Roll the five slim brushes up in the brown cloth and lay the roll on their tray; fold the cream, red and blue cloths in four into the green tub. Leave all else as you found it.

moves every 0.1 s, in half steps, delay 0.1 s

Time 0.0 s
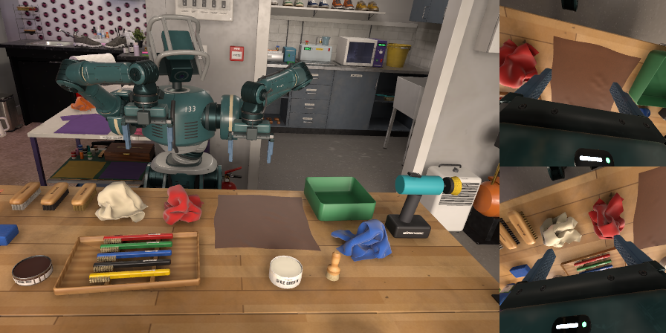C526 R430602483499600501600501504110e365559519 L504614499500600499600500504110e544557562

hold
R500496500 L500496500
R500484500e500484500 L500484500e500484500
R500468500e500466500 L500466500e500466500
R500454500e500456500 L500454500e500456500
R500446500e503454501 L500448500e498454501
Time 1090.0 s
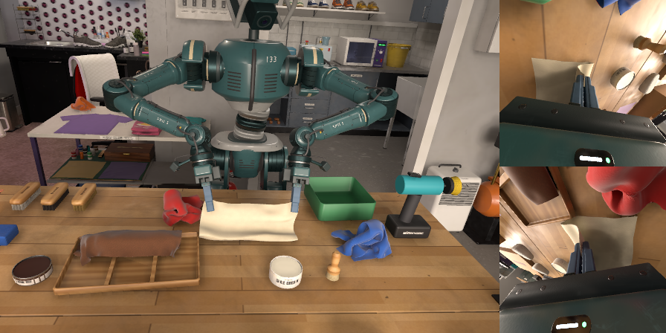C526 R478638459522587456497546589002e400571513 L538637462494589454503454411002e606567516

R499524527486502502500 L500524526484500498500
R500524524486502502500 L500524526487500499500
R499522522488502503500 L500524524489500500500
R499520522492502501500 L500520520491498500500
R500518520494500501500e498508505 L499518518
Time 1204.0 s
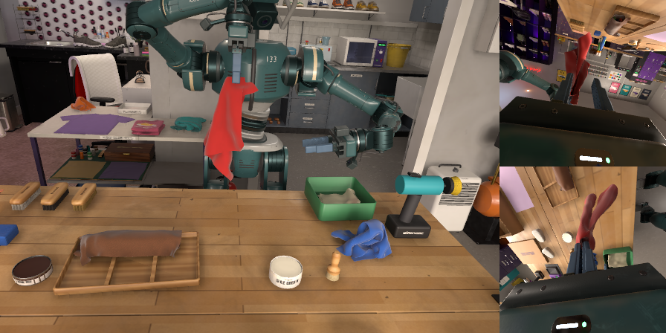C526 R492549474501597476496524597003e423516511 L541590475401515496504500400036e625584546

L500500500
R498500501
hold
hold
hold
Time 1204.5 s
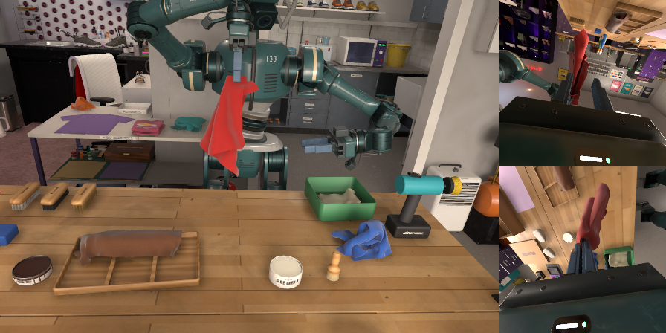C526 R492548474500597476497524597003e424516511 L540590475401514496504499400036e624585546

hold
hold
hold
hold
hold
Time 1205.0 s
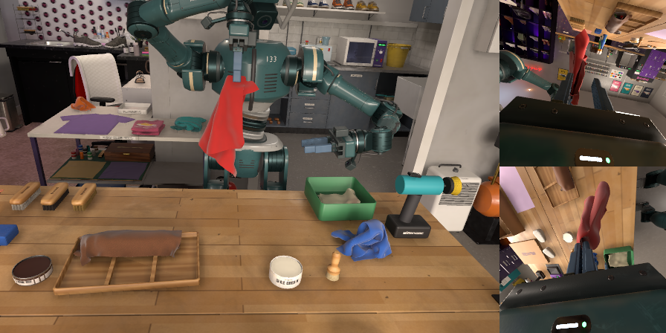C526 R492548474500597476497524597003e424516511 L540590475401514496504499400036e624585546

hold
hold
hold
hold
hold
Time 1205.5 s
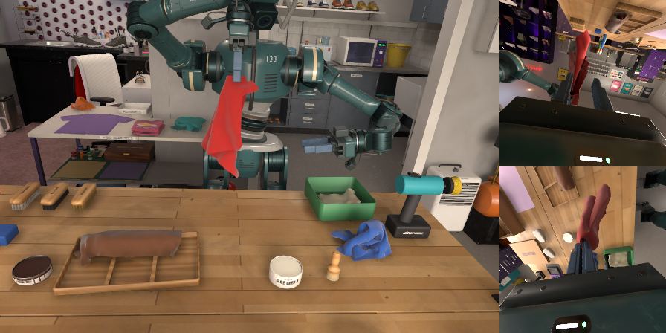C526 R492548474500597476497524597003e424516511 L540590475401514496504499400036e625585546

hold
hold
hold
hold
hold
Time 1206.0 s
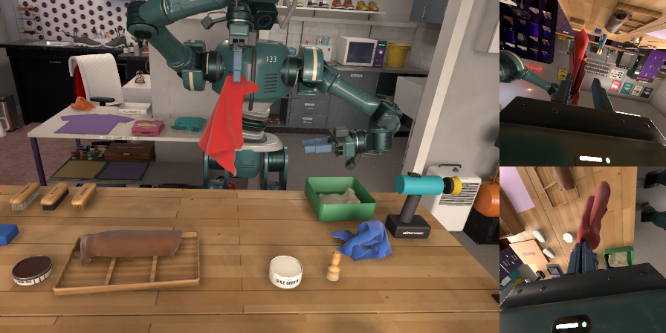C526 R492548474500597476497524597003e424516511 L540590475401514496504499400036e624585546

hold
hold
hold
hold
hold
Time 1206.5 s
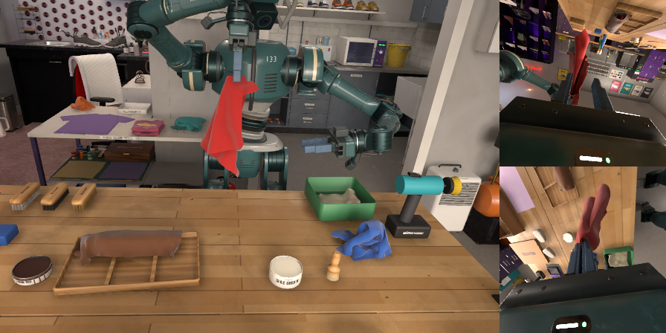C526 R492548474500597476497524597003e424516511 L540590475401514496504499400036e624585546

hold
hold
hold
hold
hold
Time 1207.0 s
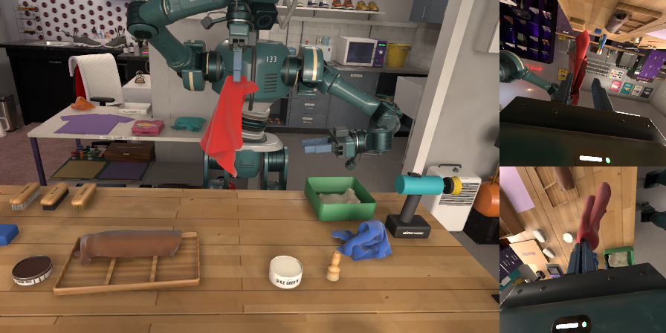C526 R492548474500597476497524597003e424516511 L540590475401514496504499400036e624585546

hold
hold
hold
hold
hold
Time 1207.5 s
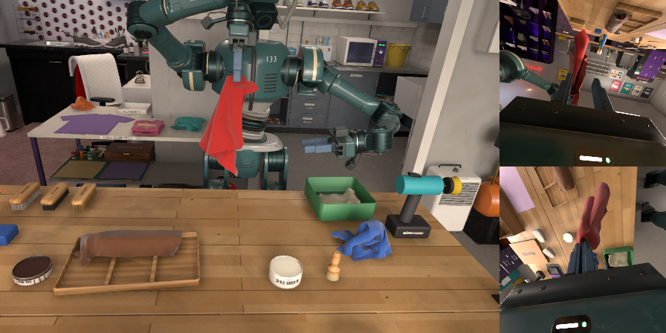C526 R492548474500597476497524597003e424516511 L540590475401514496504499400036e624585546

hold
hold
hold
hold
hold
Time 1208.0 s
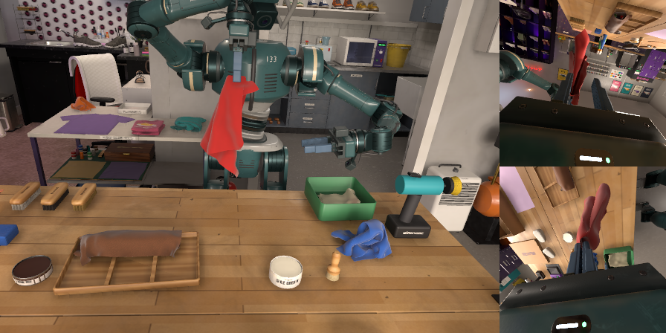C526 R492548474500597476497524597003e424516511 L540590475401514496504499400036e624585546

hold
hold
hold
L493488499496502500500
L488474499489502500500
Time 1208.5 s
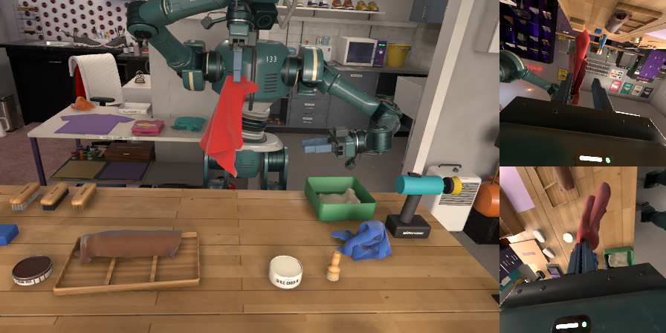C526 R492548474500597476497524597003e424516511 L540590475401514496504499400036e624585546

L483464496485500500500
L481458495482498499497
L479454496479500498500
L476452495478500499500e498486486
L473450494476500500500
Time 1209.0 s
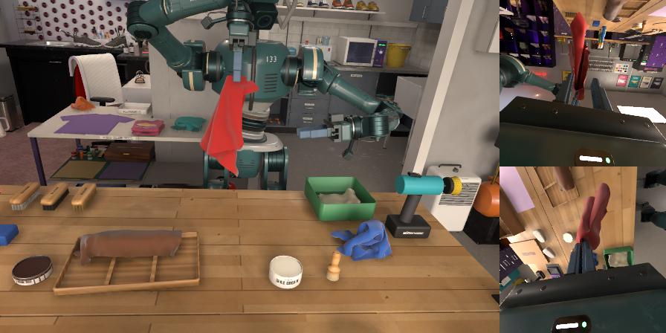C526 R492548474500597476497524597003e424516511 L535579474401514495503483402033e624583543

L474450496476500500500
L474452496478500501500
L473456494478500499497
L470460496477500497497
L468460497477502493500
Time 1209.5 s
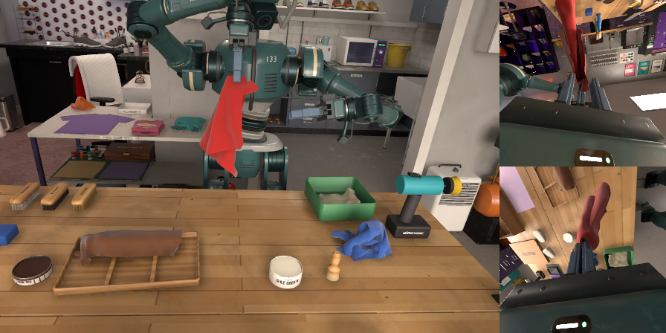C526 R492548474500597476497524597003e424516511 L528566472401514492502461408030e621581538

L465460496475502487500
L463462496474504481500e485460461
L462462497473504479500
L463464495474504476497
L465466496476504476500
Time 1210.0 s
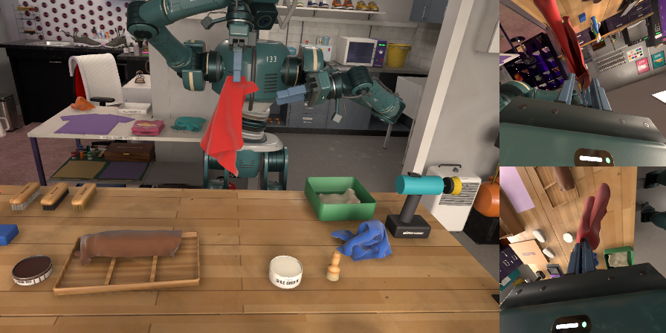C526 R492548474500597476497524597003e424516511 L517555472404527490492441420027e617573528

L468470497480504478500
L473476499483504481500
L479480498485502487500
L488488499492502492500
hold
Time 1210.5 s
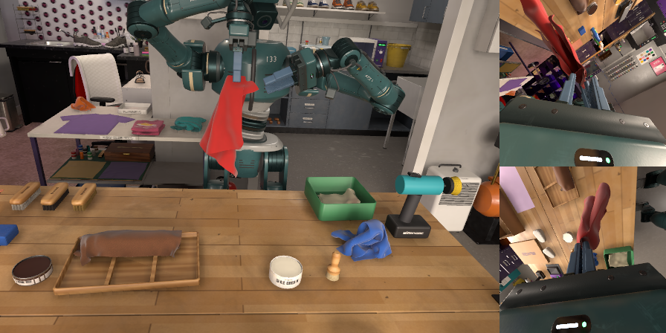C526 R492548474500597476497524597003e424516511 L510548471410541487478431432027e611563519

hold
hold
L492502501
L483506501498500501497
L477508502
L474508500
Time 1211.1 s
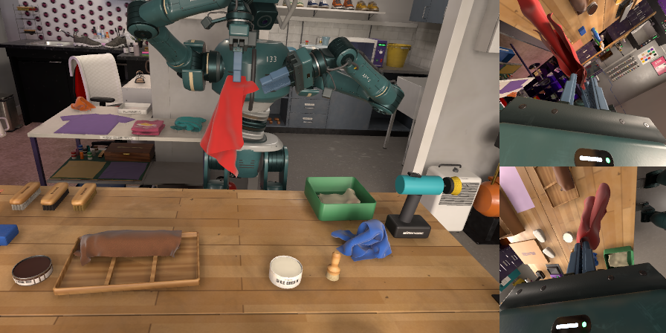C526 R492548474500597476497524597003e424516511 L508549471410542488477430432024e609563518

L472508501
L470510502e490496491
L475508502
L483504501
L491502500
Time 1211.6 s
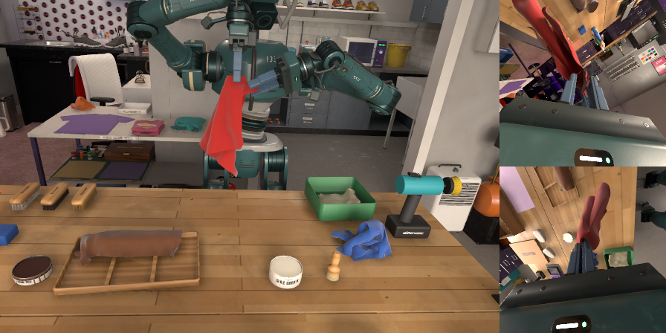C526 R492548474500597476497524597003e424516511 L500551471410541488477430432024e606563516

hold
hold
L500500500500500500476
hold
hold
hold
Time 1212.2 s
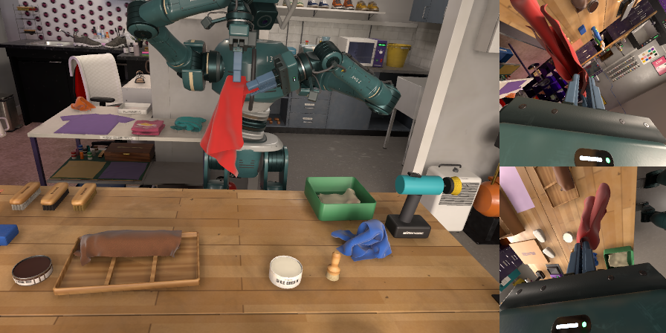C526 R492548474500597476497524597003e424516511 L499551471410541488477430432010e605563515

hold
hold
hold
hold
hold
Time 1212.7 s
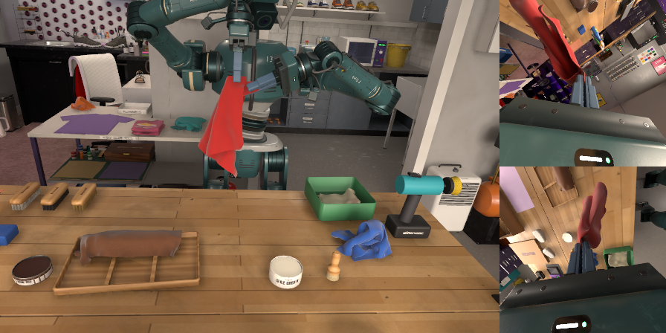C526 R492548475501597476497524597003e424516511 L499551471410541487478430432002e605563515

R499498498498500501521
hold
R500500500
hold
hold
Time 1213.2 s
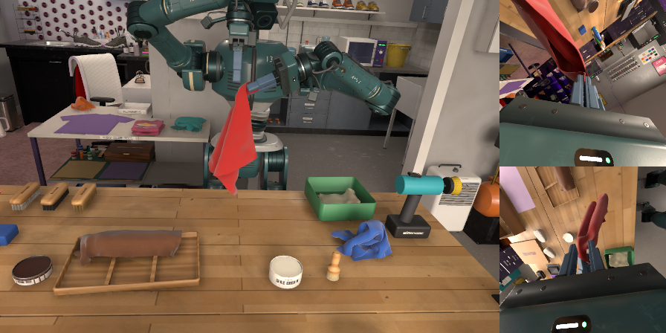C526 R492548474500597475497524597024e423516511 L499551471410542488477430432002e605563515

hold
hold
R492494501501498493500 L509498500505490502500
R481490502500496485500 L518498501512480501500
R473486503500494480500 L523498503513472501500
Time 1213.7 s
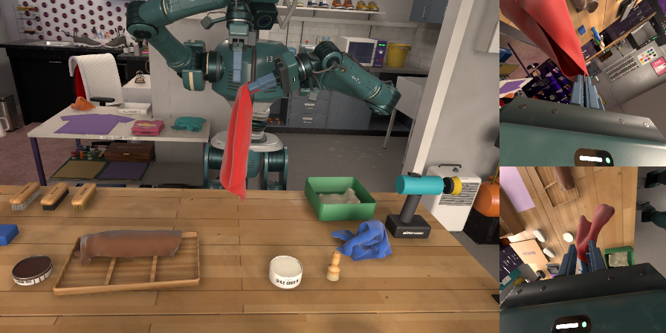C526 R492548474502597476497524597024e422516511 L500551471410541486480431430002e606562516

R470484502501492478503 L524496505516470502500
R472486501501494478500 L526496504516470502500
R474492500501496478500 L523498503513472501500
R475500502501498478500 L521498502512478497500
R475506502503500477500e451524522 L519496503511482495500
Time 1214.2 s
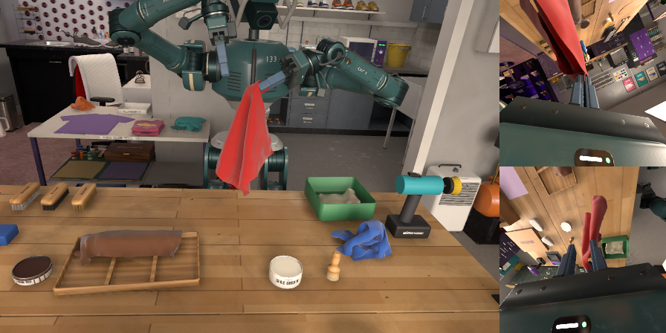C526 R484544475523594477496525597027e408522514 L507550472416543468501441419002e614558522

R477512502503500477500e451530522 L516496502511484491500
R477518502503500477500 L516498502512486484500
R477526502503502477500 L514498503513486479500
R478528501504502474500 L514498503512486477500
R478530501504502474500 L514496503513488475500
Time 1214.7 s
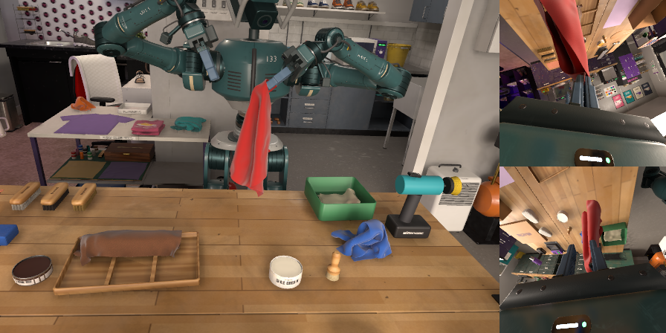C526 R478548475543588479502522597027e394532520 L512550473427556461507450414002e614550522

R478532501505502476500 L514496503514490472500
R478534501505500476500 L514498503516490471500e472452486
R478536501505500476503 L513498501515490469500e470452487
R481536502503502477500 L512496501513490470500e463452486
R481536502504502479500 L510496502513492470500
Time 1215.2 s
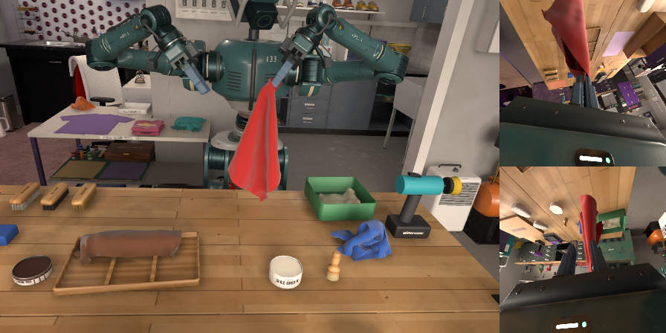C526 R472557475563576482508517598028e383545529 L516549473449578463505460408002e607538518

R483534501504502479500 L512496501513492470500
R485530500505502481500 L512496501512494473500
R487528499504500483500 L508498503509494476500
R487526501503500486500 L507498501508494479500
R489520500503502488500 L507498501508494483500
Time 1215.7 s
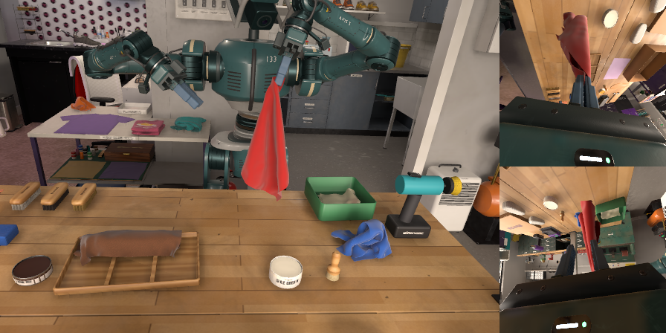C526 R468566476576563483512511599030e377553538 L518548474474592470502470405002e597528515

R492514501501502488500 L504498500508496488500
R496508500 L503498501503498492500
hold
R500500500 L502500499500500500500
hold
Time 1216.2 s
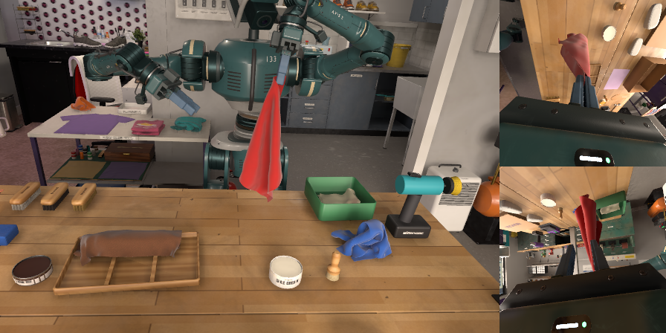C526 R466569476580557483514509599030e375555542 L519547474484595474503474404002e592525514

hold
hold
hold
hold
hold
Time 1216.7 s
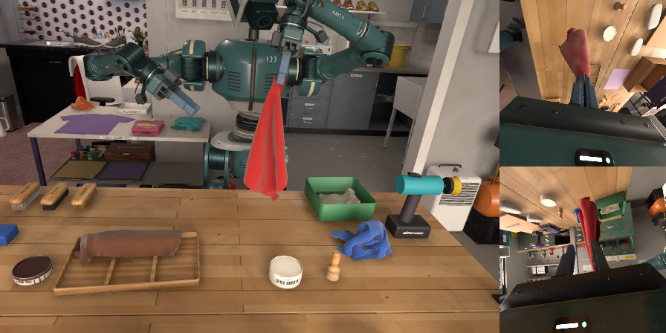C526 R466570476580557483514509599030e375555542 L519547474484595474503474403002e593525514

hold
hold
hold
hold
hold
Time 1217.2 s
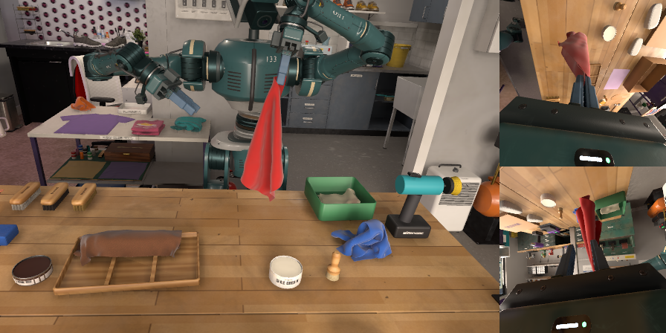C526 R466569476580557483514509599030e375555542 L519547474484595474503474403002e593525514

hold
hold
hold
hold
hold
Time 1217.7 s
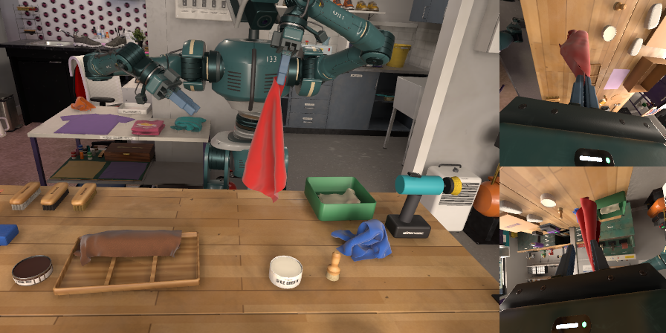C526 R466569476580557483514509599030e375555542 L520547474484595474503474403002e593525514

hold
hold
hold
hold
hold
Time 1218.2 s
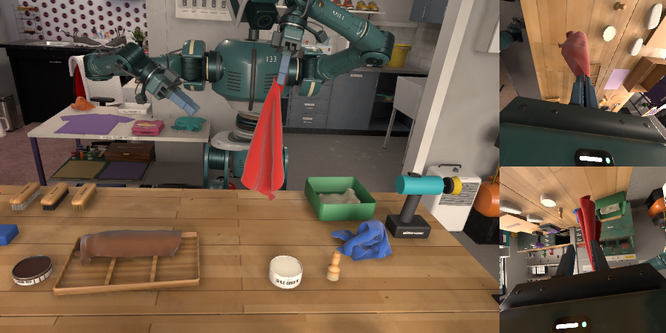C526 R466569476580557483514509599030e375555542 L520547474484595474503474403002e593525514

hold
hold
hold
hold
hold
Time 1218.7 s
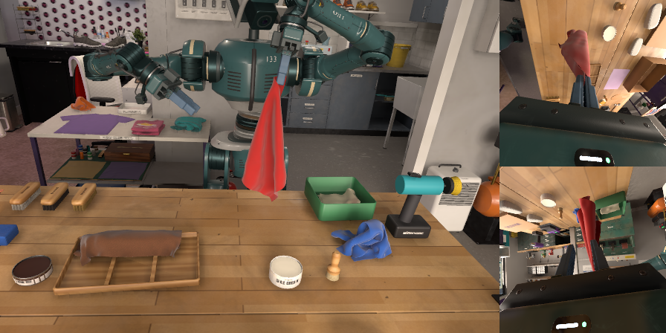C526 R466569476580557483514509599030e375555542 L519547474484595474503474403002e593525514

hold
hold
hold
hold
hold
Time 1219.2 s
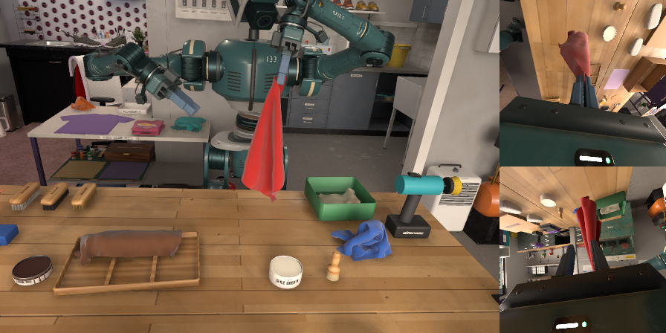C526 R466569476580557483514509599030e375555542 L519547474484595474503474403002e593525514

hold
hold
hold
hold
hold
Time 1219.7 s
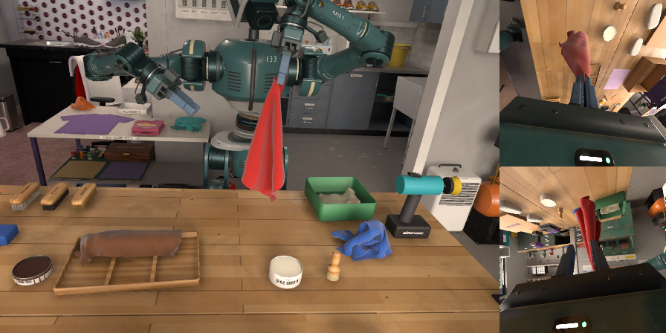C526 R466569476580557483514509599030e375555542 L519547474484595474503474403002e593525514

hold
hold
hold
hold
R503504501501500497500 L500500500503494501500
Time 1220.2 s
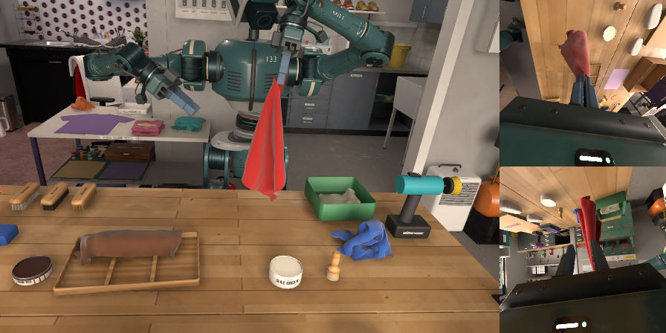C526 R466569476580557483514509599030e375555542 L520547474484595474503474403002e593525514

R505508502 L500500500503486501500
R505512502500502496500 L497500499503482501500
R505512502499502494500 L498498501501480502500
R506512504501502493500 L500498500502476504500
R506514504502502495500 L500498500503474503500
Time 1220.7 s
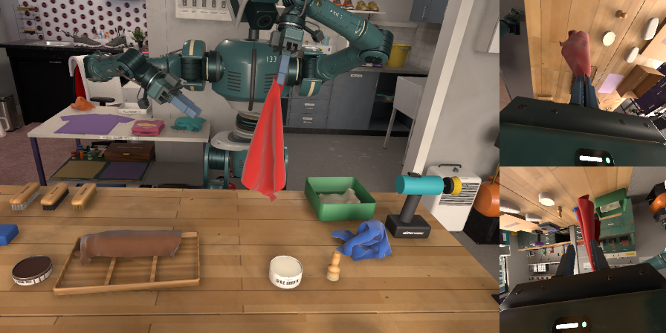C526 R467572476582554482516508598030e374556543 L519547474486595473517476405002e592524514

R508516503499502494500 L499498498503474503500
R508518503499502494500 L499498498503472503500e493486503
R508518503501504493500 L499498498503470503500
R508518503500504491500 L497498499503470503500
R509520505500504491500 L499498498503468503500
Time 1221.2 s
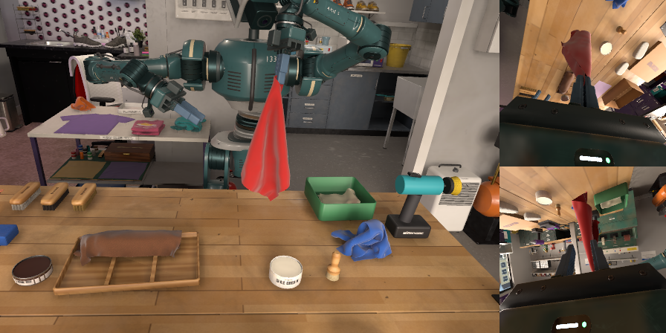C526 R469577477585549480519506598030e374558545 L519547474491596473543480412002e590522514

R509520505500504491500 L499496498504468505500
R509518505500502491500 L497498499504468505500
R511520504501502493500 L497498499503466503500
R510520502501504493500 L499498498502464504500
R511520504500504491500 L499498498502466505500
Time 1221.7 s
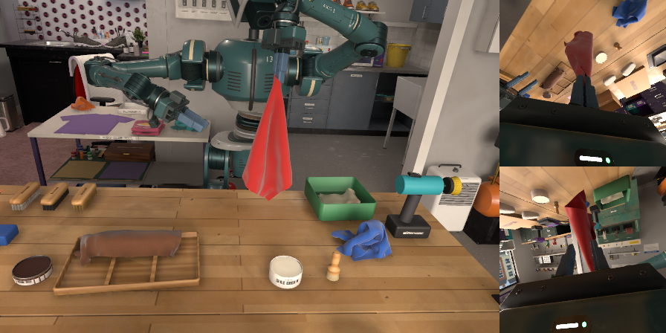C526 R472582479588542478522504597030e373561547 L519546473496597475569484429002e587520514

R509520505500504491500 L497498499504466505500e488488503
R509518505500504491500e501502502 L497496499503466503500
R510518502500504491500 L497496497502468504500
R510516502501504493500 L497498497502468505500
R511518504501502493500 L499498498504468505500
